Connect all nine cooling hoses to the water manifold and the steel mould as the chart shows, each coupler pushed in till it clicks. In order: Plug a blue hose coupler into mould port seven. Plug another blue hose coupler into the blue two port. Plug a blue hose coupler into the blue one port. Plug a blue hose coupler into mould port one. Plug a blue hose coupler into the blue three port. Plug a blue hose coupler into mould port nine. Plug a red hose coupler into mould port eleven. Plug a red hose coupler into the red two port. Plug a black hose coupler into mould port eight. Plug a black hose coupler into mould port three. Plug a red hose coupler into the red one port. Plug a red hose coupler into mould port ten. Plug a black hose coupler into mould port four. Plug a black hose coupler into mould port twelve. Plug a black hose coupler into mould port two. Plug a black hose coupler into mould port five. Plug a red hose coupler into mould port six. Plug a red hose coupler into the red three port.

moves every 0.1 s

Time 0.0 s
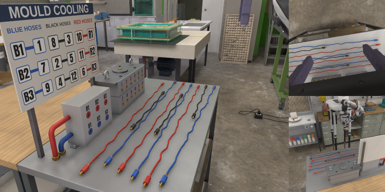C523 R577515433500600499468499405110e571500355

hold
B501498500
B504493499
B509486497
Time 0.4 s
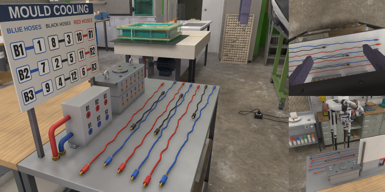C523 R576514434500600500468499405110e571500356

B514478496
B518472495
B521466494
B523462493
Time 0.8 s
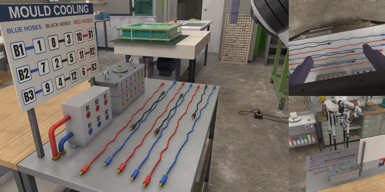C523 R574514451500600500466499406110e567500370

B525459492
B527457492
B527457492
B526458493
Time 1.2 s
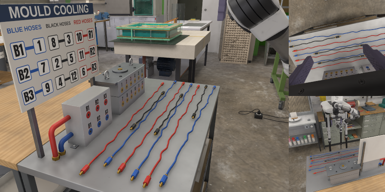C523 R572515471500600499465499406110e563500393

B524461493
B522464494
B519469494
B516475495
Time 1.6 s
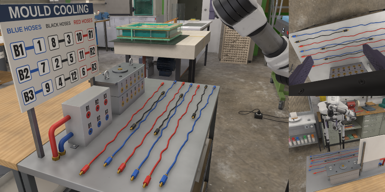C523 R570515492500600499463499407110e560500412

B512482496
B507489498
hold
hold
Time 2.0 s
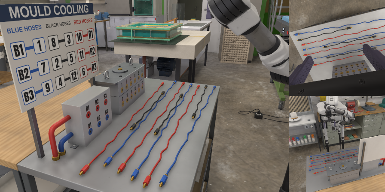C523 R569515497500600499462499407110e558500419

hold
hold
hold
hold
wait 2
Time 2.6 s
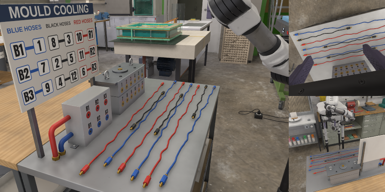C523 R569515497500600499462499407110e558500419

R501501501
R503502503501498498500
R506503506503496496500
R509504509505494495500
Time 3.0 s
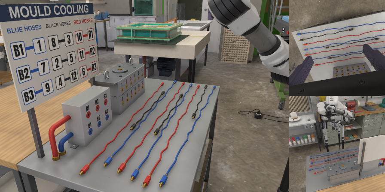C523 R571516498503600502466503406110e558500419

R512505511506493493500
R516506513506491490500
R519506516507489488500
R523506519507486486500e498504495
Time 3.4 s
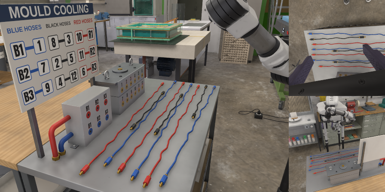C523 R578518504516598512480515403110e557502418

R526504520507484483500e498505494
R529501521507482479500e497507494
R531498522506480476500
R533494524505478473500
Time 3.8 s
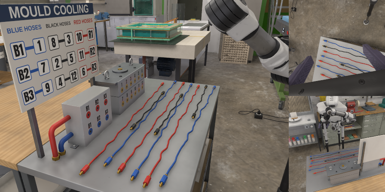C523 R590518513538588527512524404110e556504416

R534490524503476469500
R533485524501475465500
R531480524498474461500
R527475524495473458500
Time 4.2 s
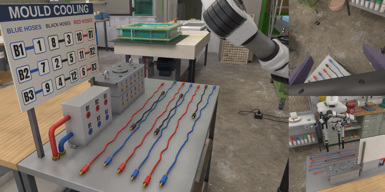C523 R603512522563563545554506416110e554508413

R522471524492472455500e494515493
R515468523489473451500
R506466523487474447500
R496466523484474444500e495516490
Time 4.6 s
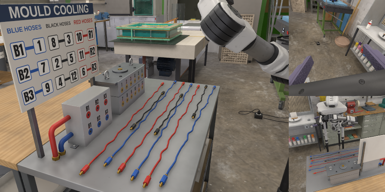C523 R608499532573525564566449444110e553513410

R487468523482476441500e495517491
R477473522480478438500e495517491
R466480521479479436500e496517491
R458489518479480435500e496518490
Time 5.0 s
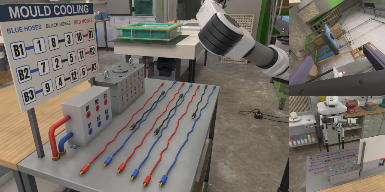C523 R598489541555490583509402482110e551519407

R452501516480481434500
R448513513481482434500
R445525510482482434500e498516492
R445536506483481436500e498515493
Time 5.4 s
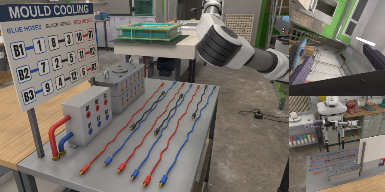C523 R577495546515482597427432499110e550526404

R447546501485479439500e497516495
R451554497486478444500e497514497
R454559493486477450500e497512500
R459562490486476456500e495513503
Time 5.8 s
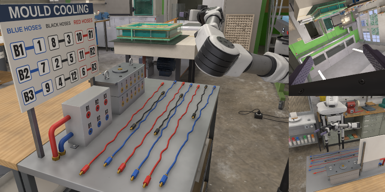C523 R560514545482501598402492482110e548533402

R465563486485476463500e494513507
R471562484485476470500e493511509
R476559481484477475500e493509511
R481556479483479479500e493508511
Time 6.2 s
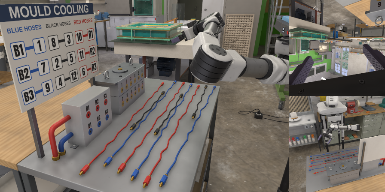C523 R547539539459534585418527449110e545539405

R486553477482482483500e493510512
R490548475481483486500e493508515
R494543474481485488500e493509514
R497538474482487490500e494508512
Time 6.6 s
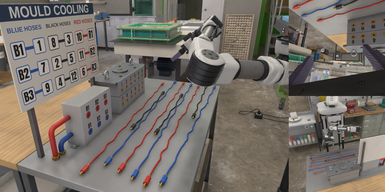C523 R542561528451565558441525423110e543543410

R499533475483488492500e494508513
R501528476484490493500e495507511
R503524478485491494500e496504512
R503520479487492495500e497503509
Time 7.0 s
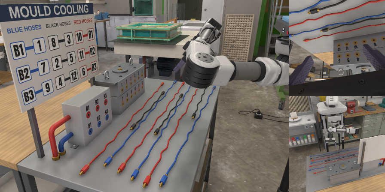C523 R542571519452579538454514413110e541546414

R503516481488494496500e497504507
R503512484490495496500e497506506
R502509487492496497500e498504505
R502506491494497498500e499501506
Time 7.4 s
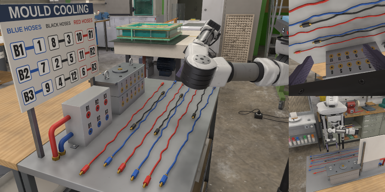C523 R543577512454586522461502408110e540548417

R501504494496498499500e499501503
R501502497498499500500
hold
hold
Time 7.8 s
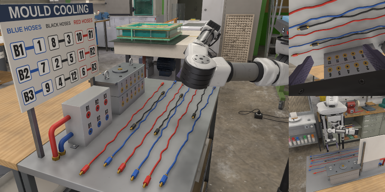C523 R544578511454587519463500407110e540548418

hold
R503504509500506500460e500494501
R506508519500511500460e500487504
R508511526500516500460e499492509
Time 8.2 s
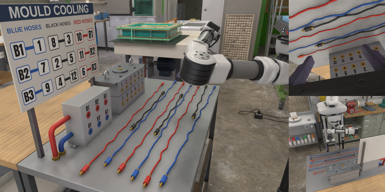C523 R545580516456587523454500411099e540546419

R510512529500518500460e497503514
R510513531500519500460e495510514
R511513532500519500460
R511513531500519499463e496517518
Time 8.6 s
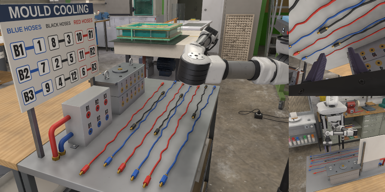C523 R550585528463587534432500427042e538548425

R511513531500520500500e496523518
R511513531500520500500e496520517
R511513531500519500500e497512517
R511513530500519500500
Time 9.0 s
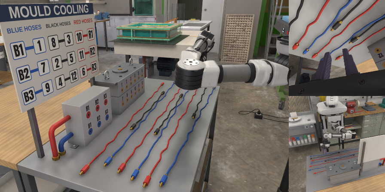C523 R554590541474587542415499448026e537555432

R512513530501519500500
R512512530501519499500
R512513530500519499500
R511513530500520500500e501507522
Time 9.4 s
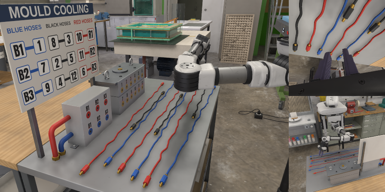C523 R559595553487587548404500473026e537560440

R512513530500520500500e501507521
R511512530500519500500e501506521
R512512530500519500500e502508523
R512511530501519500500e503507524
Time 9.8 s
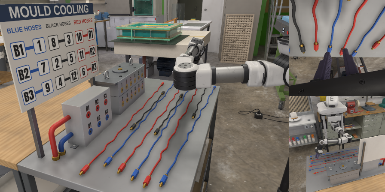C523 R564600566500587549400500500026e537562450

R513511529501519500500
R512512529500519500500
R511511529500519500500
R511509526500517499500
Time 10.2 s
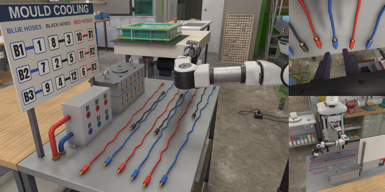C523 R569605577513587548404500527026e540566461

R509507521500514500500
R506504513500509500500
R502502505
hold
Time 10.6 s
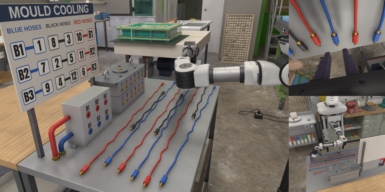C523 R571606582519587546407500537026e542567467

hold
hold
R500512502
R501522503e502509501
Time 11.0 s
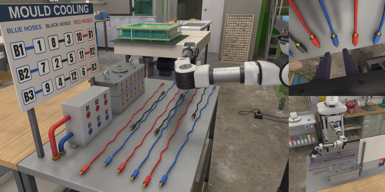C523 R571609582519587546407500537026e542568467

R501527503e502510500
R500522502
R501519501
R501515500
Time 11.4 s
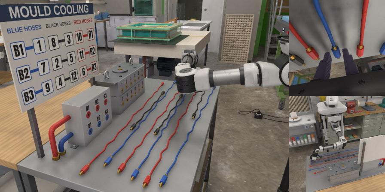C523 R571618583519587546407500537026e543572467

R500509500
hold
hold
R500504500500500500474
hold
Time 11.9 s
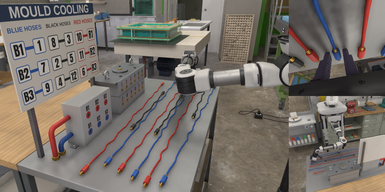C523 R571618583519586547407500537026e543574467

hold
hold
hold
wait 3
R499489499500498500500
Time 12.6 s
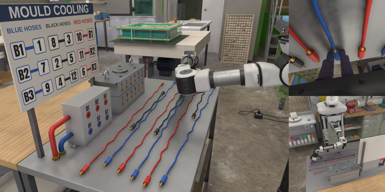C523 R571618583519586547407500537015e543574467

R497473497500495500500
R492458490501488500500e492475488
R484455480500483500500
R474464469500480500500
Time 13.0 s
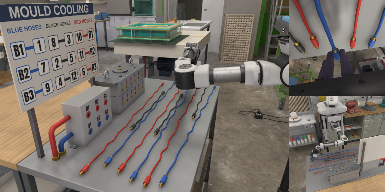C523 R568605579512586550403500523014e540566463

R466477461500480500500
R461488457500480500500e493493454
R459493456499480500500e496494456
R459497456499480500500e498495455
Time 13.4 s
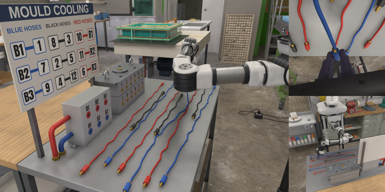C523 R553598562497586551400500495014e537562445

R459499456500480500500e501499458
R458501456500479500500e503501459
R458500456499479500500e504498459
R459501455499480500500e506499462
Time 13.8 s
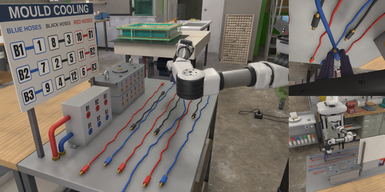C523 R538598547485586549405501470014e538562428

R459500455499480500500e507498465
R459499455500480500500e509500465
R459501455500480500500e509499469
R459500455500480500500
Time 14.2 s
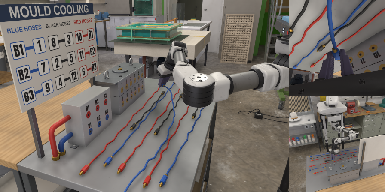C523 R519598526471586541419501441014e541562413

R459500455499479501500
R459499454499479501500e510498475
R460500454499480500500e510498477
R460501454500480500500e509497481
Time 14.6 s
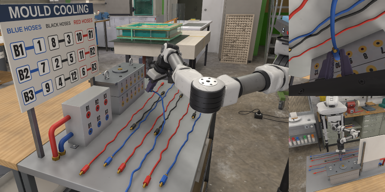C523 R502598508460586531439500421014e545562403

R460504456500480500500e508500484
R460513462500482500500e506504489
R463522471500486500500
R472529486499492500500
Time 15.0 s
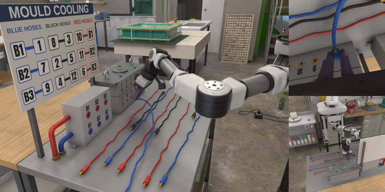C523 R486602493454587520460501408014e548564398

R483529498
R493519503
R498507502
hold
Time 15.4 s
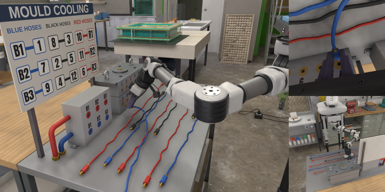C523 R481610492454587518463500407014e547568400

hold
hold
R499498501
R498497503
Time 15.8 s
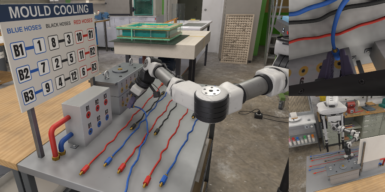C523 R481610492454587518463500407014e547568400

R497496504
R496498503
R495499502
R494500502
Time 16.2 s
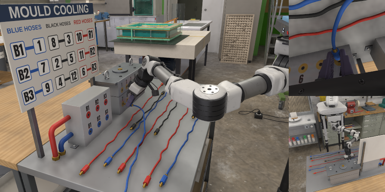C523 R480609494454587518463500407014e546567402

R494500503
R495500503
R495500502
R494500503501500501500e498496503
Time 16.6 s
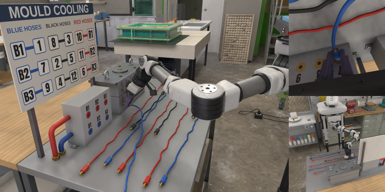C523 R478609494454587518463500407014e546567404

R493500503e498496503
R493499503e498498504
R492499504
R491500504
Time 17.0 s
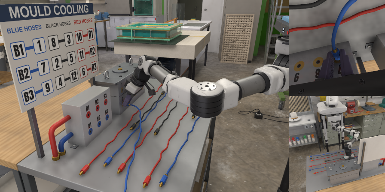C523 R476609495455587518463500407014e545566405

R491500504
R490499505
R488499506
R499501500500500501500
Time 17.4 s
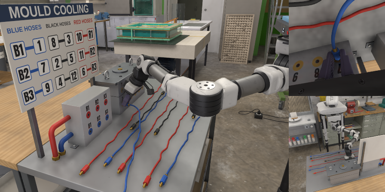C523 R475609495456588518463500407015e544566406

R499501500501500502500
hold
hold
hold
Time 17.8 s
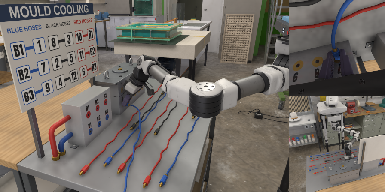C523 R475609495455587518463500407014e545566405

hold
hold
hold
R499500501
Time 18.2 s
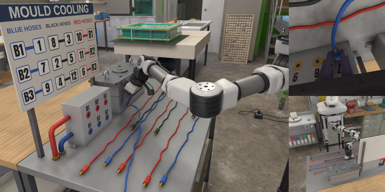C523 R475609495455587518463500407014e545566405

hold
hold
hold
hold
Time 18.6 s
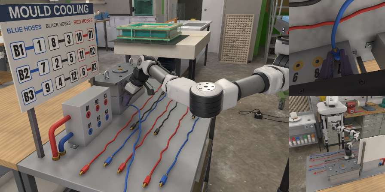C523 R475609495455587518463500407014e545566405

hold
hold
hold
hold
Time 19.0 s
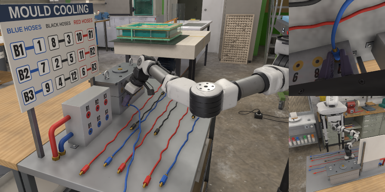C523 R475609495455587518463500407014e545566405

hold
hold
hold
hold
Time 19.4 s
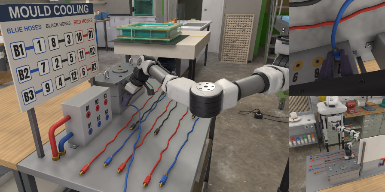C523 R475609495455587518463500407014e545566405

hold
R500500500500500500500
hold
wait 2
R500500500500500500514
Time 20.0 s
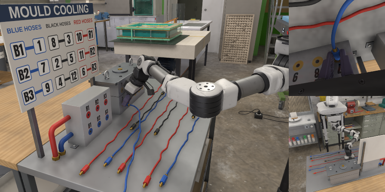C523 R475609495455587518463500407014e545566405

R500500500500500500511
hold
hold
R500498500
